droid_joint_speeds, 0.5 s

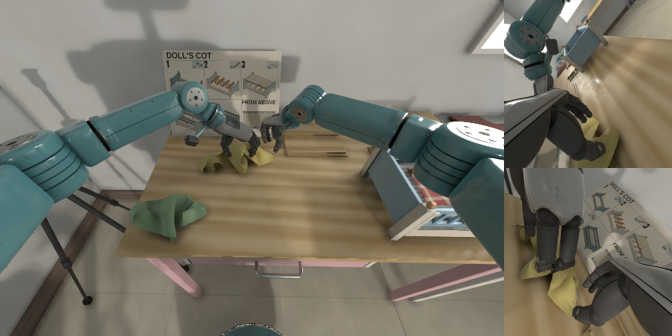R joints 89 19 -88 64 68 -48 22, 668 -65 853, 0 0 -100, 87 50 0, 38, tips 15 21 124, 21 73 125, 4 74 125. L joints 85 20 -78 67 95 -58 -48, 605 36 873, 14 0 -99, -9 100 -1, 50, tips 15 -14 124, 21 -80 125, 4 -79 126. Torso joints 245. Base. Head 0 49. Camera 172 0 1297, 66 0 -75, 0 -100 0

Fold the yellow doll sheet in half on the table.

[-0.11, -0.10, -0.01, -0.19, -0.02, 0.11, -0.08, 0.81, 0.002, 0.037, -0.007, 0.000, -0.023, -0.004, 0.000, -0.013, -0.002, -0.11, -0.07, -0.05, -0.17, 0.02, 0.12, -0.16, 0.48, 0.000, 0.000, 0.000, 0.000, 0.000, 0.000, 0.000, 0.000, 0.000, 0.001, 0.000, 0.000, 0.000, 0.00, 0.00]
